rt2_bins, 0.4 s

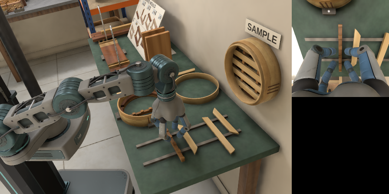R 548 -52 69, 0 1 -100, 93 -36 0, 40, tips 0 -30 158, 30 0 158, 0 29 158, -30 0 157. Base. Camera 624 -701 720, -17 79 -59, 98 11 -15

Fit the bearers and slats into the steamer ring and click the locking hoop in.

0 128 127 121 128 128 128 191 128 128 128 128 128 128 128 128 128 128 128 128 128 128 128
